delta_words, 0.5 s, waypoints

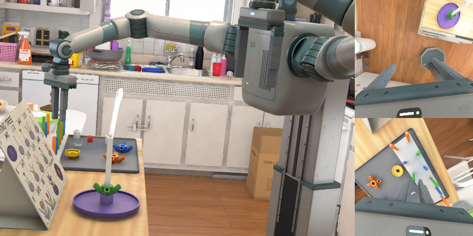R -409 485 2016, 0 100 0, -82 0 58, 30. L 202 176 1314, 0 100 0, -42 0 91, 128. Camera 1519, 2 22 98, 100 -9 0

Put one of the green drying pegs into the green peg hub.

R right 1 down 45 near 1 L right 0 tipaway 0
